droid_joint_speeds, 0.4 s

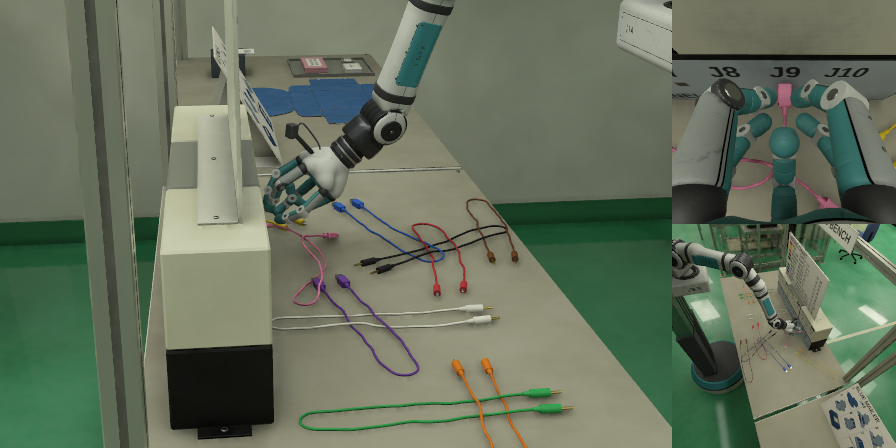R joints 35 81 78 128 34 -14, 694 -310 88, 76 0 -65, -53 -59 -61, 28, tips 0 -25 147, 23 -8 147, 12 16 147, 13 -17 93, -20 -6 147. Torso joints 970. Base. Camera 814 1445 716, -12 -93 -35, -99 13 0

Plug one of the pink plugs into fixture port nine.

[-0.09, -0.30, 0.43, -0.05, -0.15, -0.01, 0.82, 0.000, 0.000, 0.000, 0.000, 0.000, 0.000, 0.000, 0.000, 0.000, 0.000, 0.000, 0.000, 0.000, 0.000, 0.000, 0.000, 0.000, 0.000, 0.000]
